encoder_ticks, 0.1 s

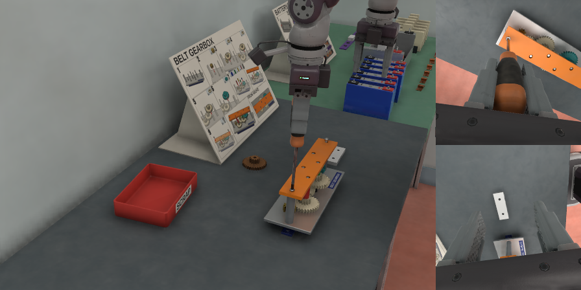R joints 18 9 29 118 0 23 -108, 342 -279 1080, 1 0 -100, -100 0 -1, 62. L joints -2 6 32 107 0 34 -159, 384 177 1110, 0 0 -100, 31 -95 0, 30. Torso joints 855. Base. Camera 127 1055 1541, 38 -79 -47, -90 -45 2
2250,2152,2380,3388,2051,2311,821,62,2024,2117,2417,3269,2045,2437,236,30,855,0,0,2048

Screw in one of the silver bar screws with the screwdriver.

2250,2151,2380,3389,2051,2311,820,62,2023,2110,2411,3271,2044,2448,198,21,855,0,0,2048
